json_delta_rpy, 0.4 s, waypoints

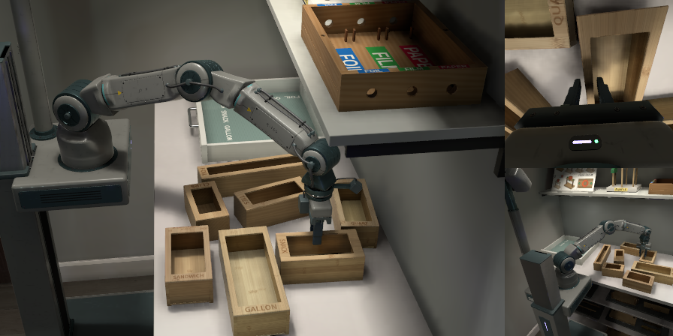R 632 -387 66, 0 0 -100, -4 -100 0, 30. Base. Camera 311 -1648 1081, 11 84 -54, 99 -13 0

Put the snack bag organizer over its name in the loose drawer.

{"arm": {"position": {"x": 0.2, "y": 0.0, "z": 0.3}, "rotation": {"roll": 0.2, "pitch": -0.8, "yaw": 0.0}, "grip": 0.00}, "base": {"forward": -0.1, "left": 0.0, "turn_left": 0.0}}
